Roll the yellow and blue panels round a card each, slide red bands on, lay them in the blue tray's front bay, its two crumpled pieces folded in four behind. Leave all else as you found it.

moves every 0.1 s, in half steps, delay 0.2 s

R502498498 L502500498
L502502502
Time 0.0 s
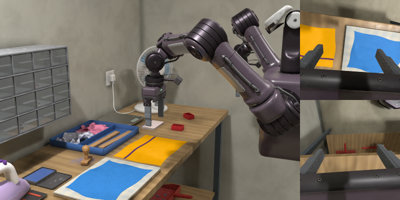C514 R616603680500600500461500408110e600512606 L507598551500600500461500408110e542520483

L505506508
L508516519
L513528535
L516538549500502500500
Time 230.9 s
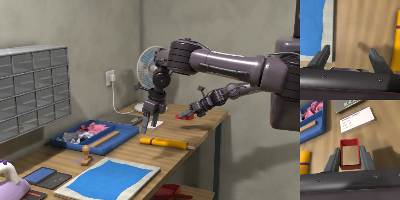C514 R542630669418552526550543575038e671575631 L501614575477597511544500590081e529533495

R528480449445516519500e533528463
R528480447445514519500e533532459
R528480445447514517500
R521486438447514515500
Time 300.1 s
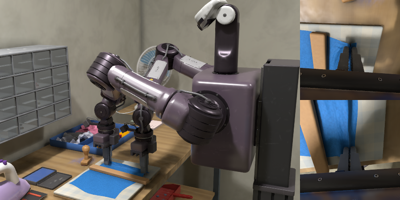C514 R497644540501600502547498588002e520544601 L461643560501600502548498588004e473542489

R497482486508500495500e489476463 L497484486508500495500
R495486486510500495500e488474459 L495486486510500495500
R493488485510500495500e488476455 L495486484510500495500
R493490485512500495500e488478451 L494490482510500495500
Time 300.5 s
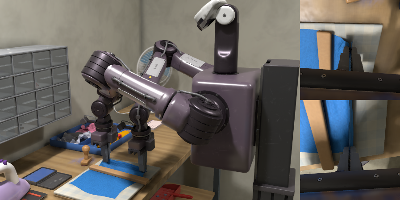C514 R495640537504600507547492588002e518539593 L460640558504600508548491588002e470540482

R494492482512500495500e485484447 L494492482511500493500
R494494482512500495500e487484445 L493494483511500493500
R495496484512500495500e489484443 L493496483512500495500
R493498485512500495500e491488441 L494500482512500495500
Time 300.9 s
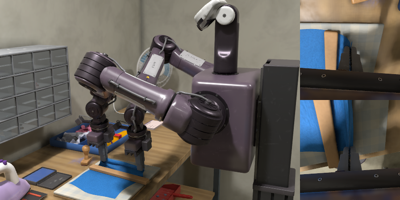C514 R494638533508598515547483587002e515535581 L458638554508598516547482586002e467540473

R493502483512500495500e491494441 L495502484512500495500
R494504482512500495500 L495504484512500495500
R495504484512500495500 L495504484512500495500
R495504486510500495500 L495506484510500495500
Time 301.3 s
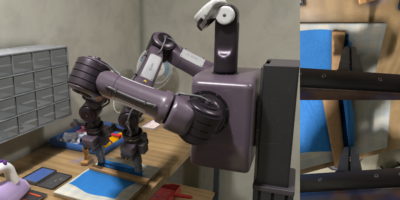C514 R492638530512596524546473585002e513533568 L456638550511596525546473584002e465542463

R497506488508500497500 L495506488508500495500
hold
L502500500
hold
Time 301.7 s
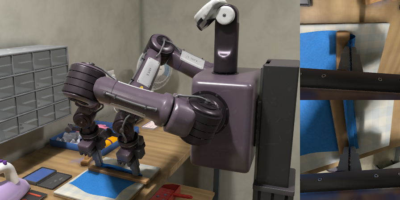C514 R490639527515594531545466583002e512534561 L455639547515594531545466582002e464545457

hold
R502498498500500498500
hold
R502500498500500500500 L500500498
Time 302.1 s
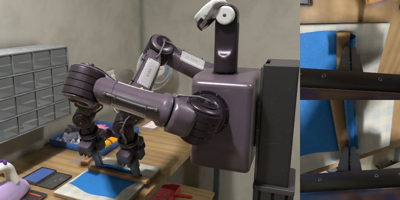C514 R490639527515594530545466583002e512535561 L455639547515594531545466582002e464545458

R500500498498500502500 L500500496
R499500494496500502500 L499500494498500502500
R499500492496500502500 L497500492
R499500494496500502500 L499500494498500502500
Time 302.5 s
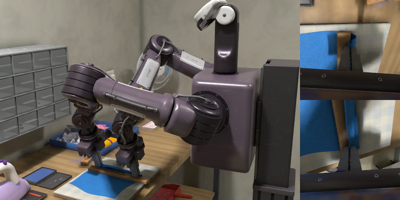C514 R490639526515594530545467583002e512535561 L455639547515594531545466582002e464545457

L500500496
hold
hold
hold
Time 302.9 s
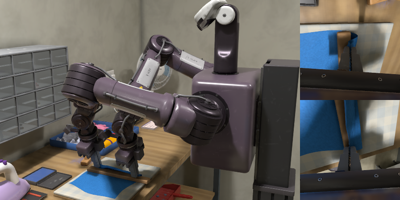C514 R489639525514595528545469584002e512535562 L454639545514594530546467583002e464544457

hold
hold
R504498504
R504498506
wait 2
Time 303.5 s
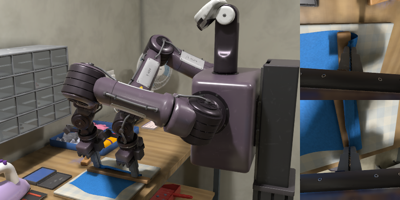C514 R490639525514595528545469584002e512535562 L454639545514594530546467583002e464544457

hold
R502500500500500500513 L502498502500500500512
hold
hold
L502500500
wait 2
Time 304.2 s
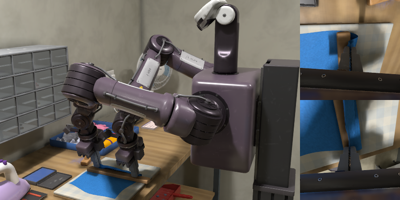C514 R490639525514595528545469584003e512535562 L454639545514594530545467583012e464544457

hold
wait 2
L504498502
L504498504
L504498504
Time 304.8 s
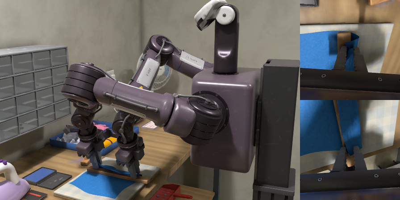C514 R490639525514595528545469584015e512535562 L454639545514594530545467583014e464544457

hold
hold
R500498496 L499500494496500502500
R497500488498500500500 L497500488494500502500
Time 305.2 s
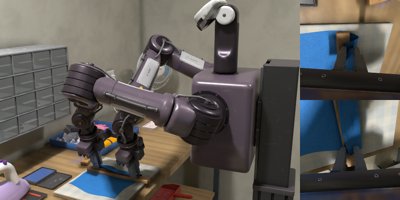C514 R490639525514595528545469584015e512535562 L454639546514594530545467583014e464544457

R495500484494500502500 L493498485492500503500
R494500482490500505500 L492500481490500505500
R492500481490500505500 L492500481490500505500
R492500481490500505500 L492500479490500505500
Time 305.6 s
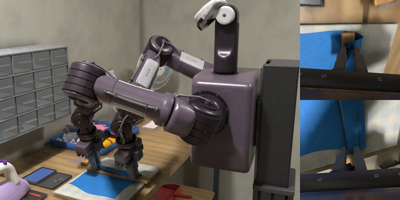C514 R488639522512596524546473585015e511535562 L452639542512596524546473584014e464543458

R492500481489500507500 L492498479489500507500
R492500481487500507500 L492498479489500507500
R492496481487500507500 L494498482489500507500
R493494483489500507500 L492496481487500507500
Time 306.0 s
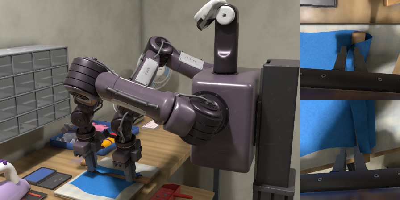C514 R486640517508598516547482587015e511536565 L450639538508598517547482586014e465540459

R495490484489500507500 L493490483486500505500
R497486486488500505500 L495484486486500505500
R497482492490500505500 L499482492490500505500
R500480496492500503500 L502480496492500505500
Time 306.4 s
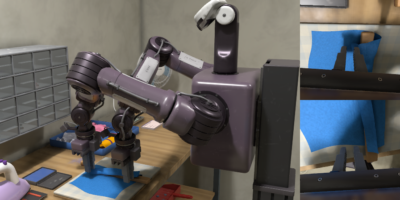C514 R484638514504600507547492588015e512536570 L448638534504600507548492587014e467537463

R502478498494500502500 L502478496494500502500e511482515
R502478498494500502500 L500478498494500502500
R502480498494500502500 L502480498494500502500
R502486500496500502500 L502484500496500502500
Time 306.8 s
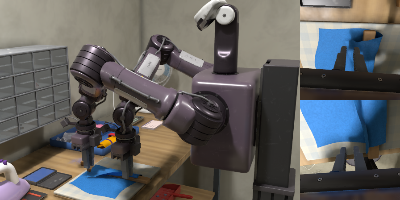C514 R483633513502600502547498588015e513535573 L448633533501600502548498588014e469533465

R502492500 L502490500
hold
hold
hold
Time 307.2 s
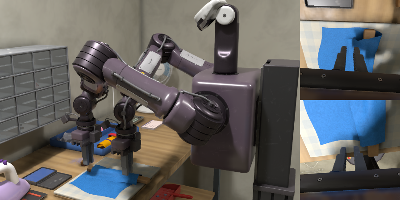C514 R483632512501600500547500588015e514534575 L448631533500600500548500588014e470532466

R502498502e502494498
R502490502e502488498 L502492502e499494506
R502478500e500478500 L502478500e499482506
R502464500e500466502 L504462500e499468506
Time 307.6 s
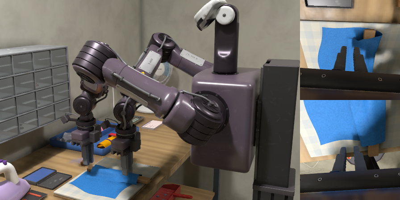C514 R483631513501600500547499588015e514532574 L448631533500600500548500588014e470531466

R502452502e500458502 L504452500e500460504
R504446502e502456504 L504446502e502456504
R504452500e502458502 L502452502e501460506
R502460500e500462500 L502458500e499464506
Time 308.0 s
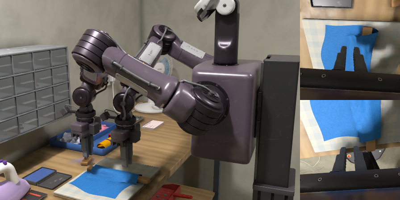C514 R483621513501600500548500588015e515523575 L448621533500600500548499588014e470522466

R502462500e498464500 L502462500e499464506
R502458500e498462502 L502458500e499462506
R502458500e500460502 L502456500e499462506
R504460502e500462500 L504460500e499464506
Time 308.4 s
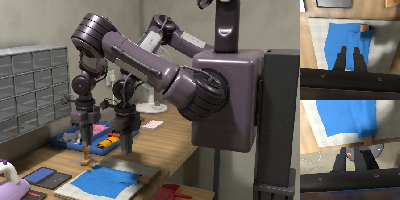C514 R483612512501600500547500588015e515515575 L448612533500600500548500588014e470513466

R504462502e498462500 L504462500e499464506
R502464500e496464500 L502464502e497466506
R502474500e496470500 L502474502e495472508
hold
